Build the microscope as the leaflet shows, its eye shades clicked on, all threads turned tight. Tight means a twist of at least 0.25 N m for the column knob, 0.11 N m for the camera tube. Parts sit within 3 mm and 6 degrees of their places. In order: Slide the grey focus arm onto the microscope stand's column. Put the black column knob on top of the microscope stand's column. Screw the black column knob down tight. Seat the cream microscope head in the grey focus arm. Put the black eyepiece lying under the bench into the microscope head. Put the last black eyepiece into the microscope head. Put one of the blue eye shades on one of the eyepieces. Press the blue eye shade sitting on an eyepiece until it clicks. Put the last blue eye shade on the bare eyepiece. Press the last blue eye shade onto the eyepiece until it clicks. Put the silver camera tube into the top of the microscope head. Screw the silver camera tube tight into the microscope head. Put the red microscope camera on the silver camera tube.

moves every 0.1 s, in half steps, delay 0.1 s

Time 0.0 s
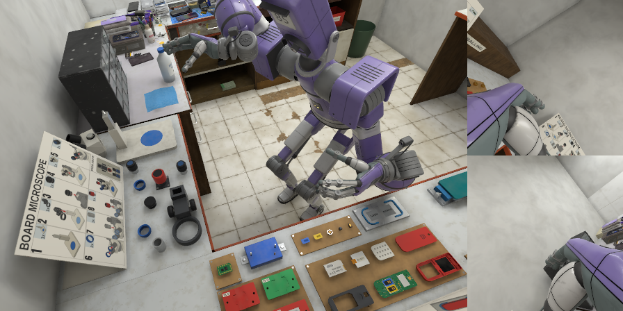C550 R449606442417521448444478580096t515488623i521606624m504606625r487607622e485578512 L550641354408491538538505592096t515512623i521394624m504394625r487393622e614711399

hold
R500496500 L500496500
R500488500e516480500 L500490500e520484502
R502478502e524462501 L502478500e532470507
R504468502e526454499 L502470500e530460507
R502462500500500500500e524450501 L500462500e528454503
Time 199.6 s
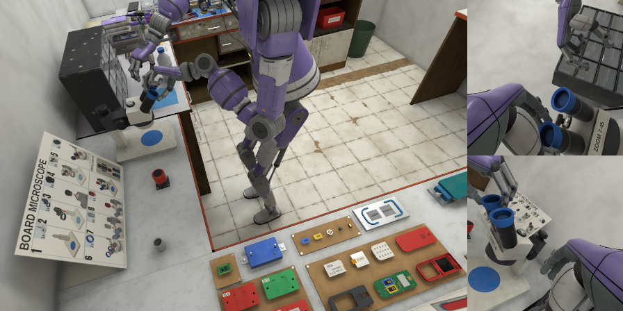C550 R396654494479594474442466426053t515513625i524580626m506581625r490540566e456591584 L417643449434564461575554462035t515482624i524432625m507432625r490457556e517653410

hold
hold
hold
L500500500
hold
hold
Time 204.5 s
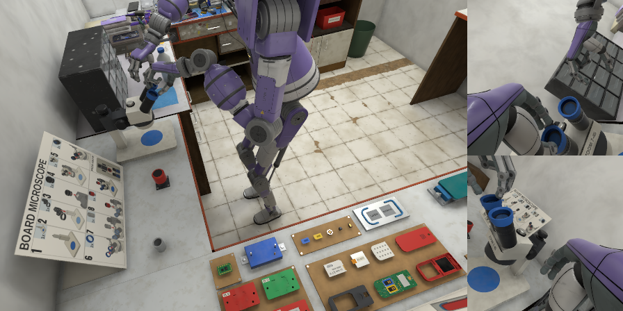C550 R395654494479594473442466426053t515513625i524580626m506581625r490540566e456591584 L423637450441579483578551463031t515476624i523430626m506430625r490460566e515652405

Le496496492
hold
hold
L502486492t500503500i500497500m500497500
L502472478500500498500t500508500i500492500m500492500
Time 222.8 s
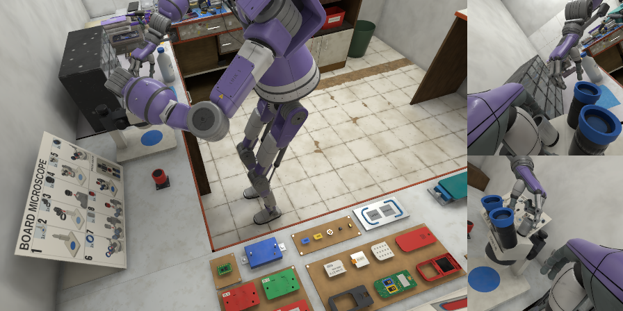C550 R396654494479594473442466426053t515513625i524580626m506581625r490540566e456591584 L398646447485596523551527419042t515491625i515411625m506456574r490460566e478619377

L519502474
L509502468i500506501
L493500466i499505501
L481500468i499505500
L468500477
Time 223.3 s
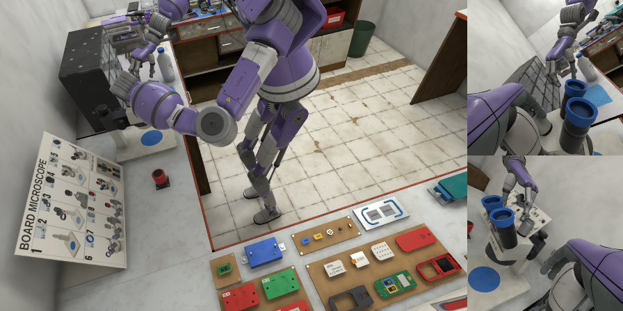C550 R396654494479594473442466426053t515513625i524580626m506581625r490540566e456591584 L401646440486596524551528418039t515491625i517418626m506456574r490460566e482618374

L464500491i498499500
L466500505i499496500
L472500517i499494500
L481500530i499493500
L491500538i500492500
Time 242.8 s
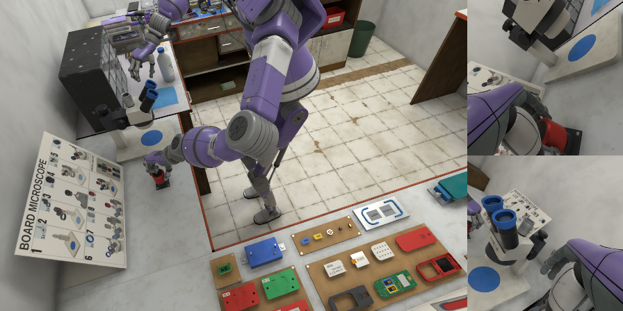C550 R396654494479594473442466426053t515513625i524580626m506581625r490540566e456591584 L418693394473594482588516454040t515482625i524428625m506426625r490460559e504610357

L500452502r500499498
L498428508e496450482
L494410518
L485400532500502500500r500499499
L485406546
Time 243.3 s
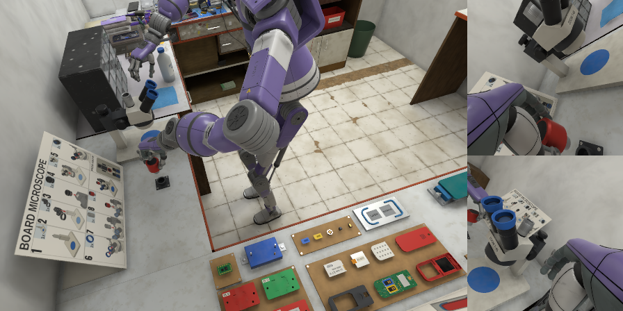C550 R395654494479594473442466426053t515513625i524580626m506581625r490540566e456591584 L416674398472594482587517454040t516482625i524428625m506426625r490458557e502598353

L479404552500502500500
L479404556500504500500r500499499
L477408560e454458509
L473410563500506500500
L466416571500516500500
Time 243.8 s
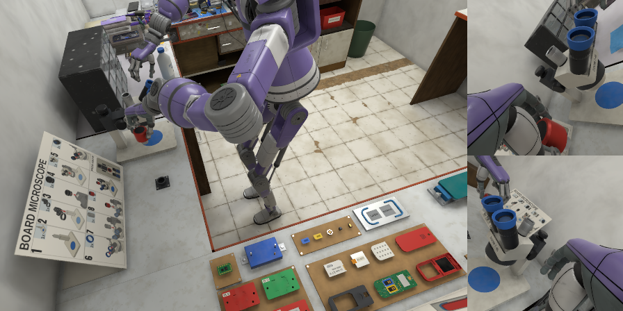C550 R396654494479594474442466426053t515513625i524580626m506581625r490540566e456591584 L410649414472594483586517451040t516482625i524428625m506426625r490457556e492588355

L464424575500526500500
L462432579500532500500
L460438583500534500500
L458442585500534500500e435450545
L458448585502534500500e439450549
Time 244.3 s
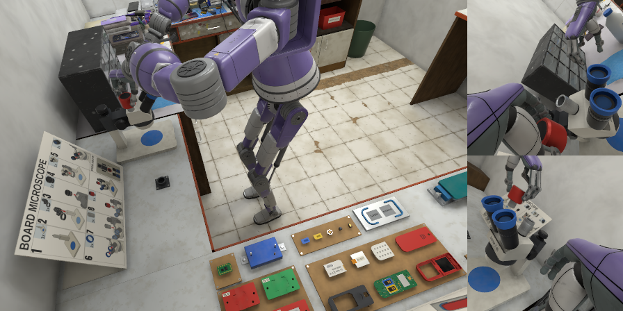C550 R396654494479594474442466426053t515513625i524580626m506581625r490540566e456591584 L399631436468594491569516429040t516482625i524428625m506426625r490457556e475576364

L460456581502532500500
L465468569500528500500
L479500542500516500500
L494526516
L500524500
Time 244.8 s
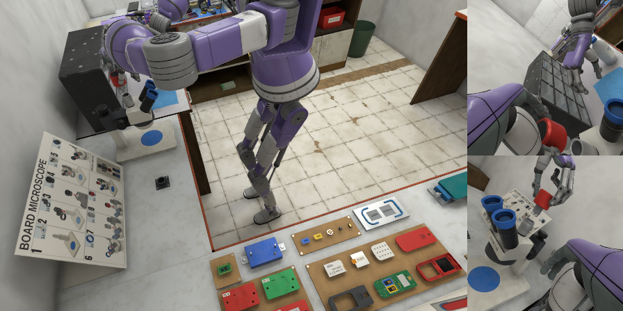C550 R395654494479594474442466426053t515513625i524580626m506581625r490540566e456591584 L392627451468595497553516417040t516482625i524428625m506426625r490457556e465572374

L500508498502500502500
hold
hold
L500502498498500498500
L500506498498502496500
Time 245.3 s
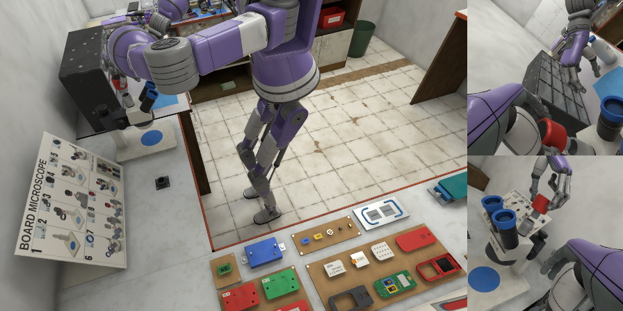C550 R395654494479594473442466426053t515513625i524580626m506581625r490540566e456591584 L392628450468595498553516417040t516482625i524428625m506426625r490457556e465573374

L500512498498502496500
L500518498498502496500
L500524500
L500528500500500498500
L500528500
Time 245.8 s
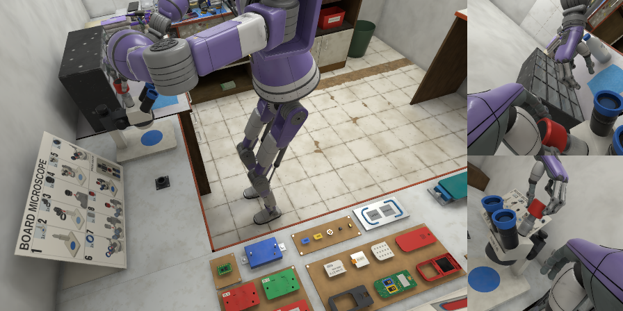C550 R395654494479594474442466426053t515513625i524580626m506581625r490540566e456591584 L392634450470595497553514416040t516482625i524428625m506426625r490457556e464575375

L500522500
L502514500
Le500496500
hold
L500502500
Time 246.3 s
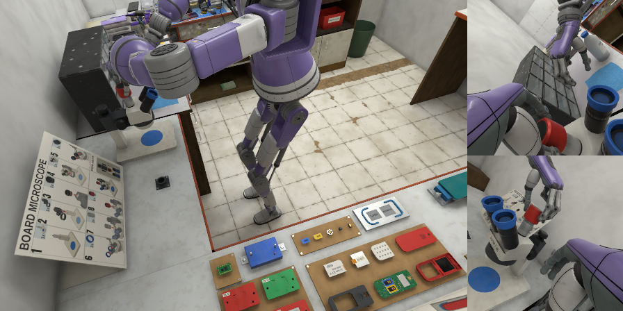C550 R396654494479594473442466426053t515513625i524580626m506581625r490540566e456591584 L392637450470595497553514416039t515481625i524428625m506426625r490457556e464576375

Lt502483496i498508498m500508498
Lt501494499i499503499m500503499
Lt500501500i500499500m500499500
Lt500501500i501499500
Lt500502500i500498500m500498500
Lt500502500i500498500m500498500
L498496500t500505500i500493500m500494500r500501502
L500478500t500508500i500489500m500490500r500501505
L502458496m500492500r500503506
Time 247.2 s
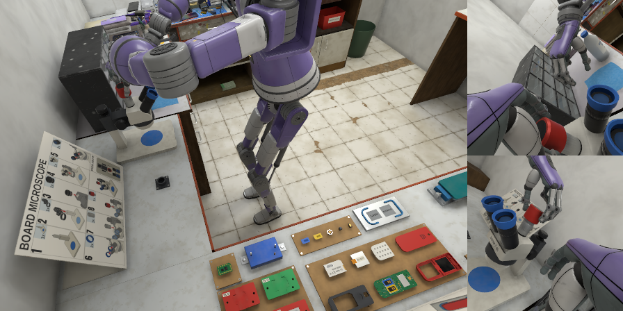C550 R395654494479594473442466426053t515513625i524580626m506581625r490540566e456591584 L392635450471596497553514416054t515488625i524420625m506419625r490458558e464575375

L512450482504492500500t500504500m500496500r500502506
L525454463508484500500i499499500r500501505
L539468441512476500500r500500504
L550478425516472500500
L556486419518468498500e587510434
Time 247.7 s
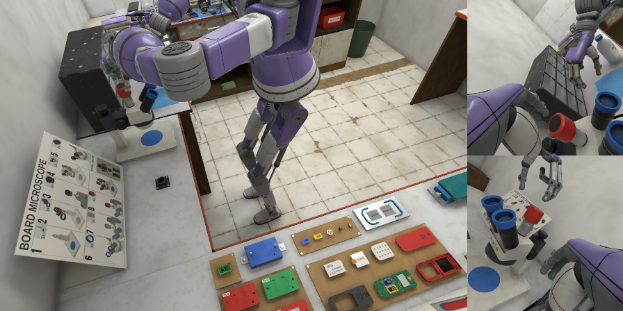C550 R395654494479594473442466426053t515513625i524580626m506581625r490540566e456591584 L400625438470595500566521427062t515492625i523415625m506415625r490460566e477574363

L554488419518468498500e591510442
L554488421516468500500e595512448
L554488421516468498500
L554486419516468498500
L554488421516470500500
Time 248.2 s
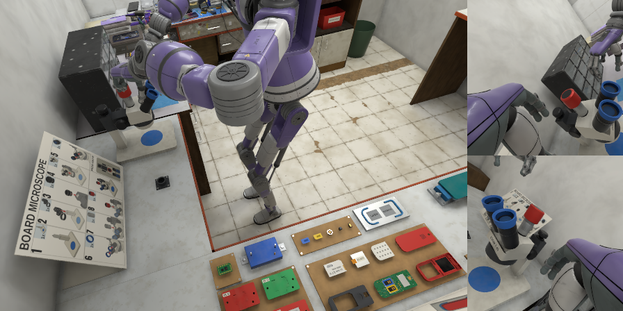C550 R396654494479594473442466426053t515513625i524580626m506581625r490540566e456591584 L415621417469595507584530455062t515492625i523415625m506415625r490460566e503577350

L547490433514474500500
L535492451512480498500
L517496474506490498500
L504500490
hold
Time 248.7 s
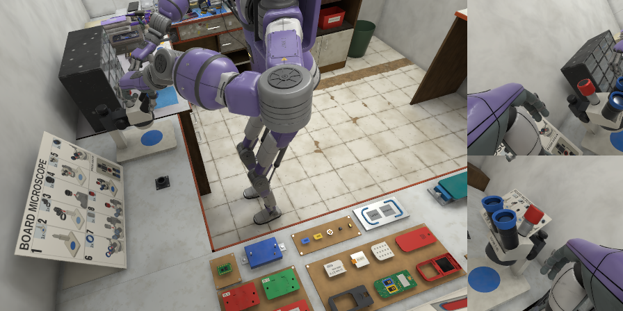C550 R396654494479594473442466426053t515513625i524580626m506581625r490540566e456591584 L423619406468594510589534471062t515492625i523415625m506415625r490460566e519578347

hold
hold
hold
hold
hold
